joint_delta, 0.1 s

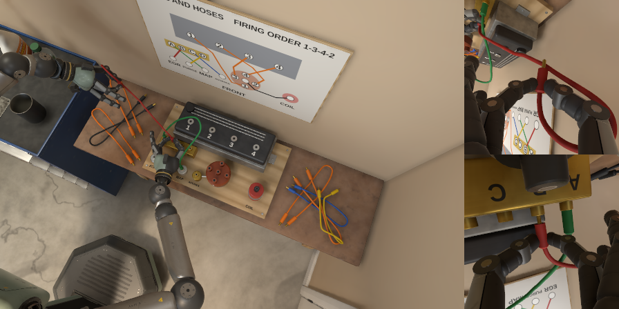R joints 63 54 -92 101 12 -29 -8, 732 -196 104, 91 29 -29, -27 96 10, 5, tips 0 -11 143, 23 78 145, 0 12 147, -23 78 145. L joints 97 18 -87 48 -53 22 -15, 807 21 275, 39 -64 -66, 83 55 -4, 4, tips 0 11 143, 23 -78 145, 0 -11 146, -23 -77 146. Torso joints 700. Base. Camera 430 -578 1309, 27 12 -96, 39 -92 0

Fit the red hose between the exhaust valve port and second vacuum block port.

R497496499492500503501495t500536473i500500500m500445446r500501500 L501500499498500499499496t500463472i500500500m500554447r500501500 B500500500
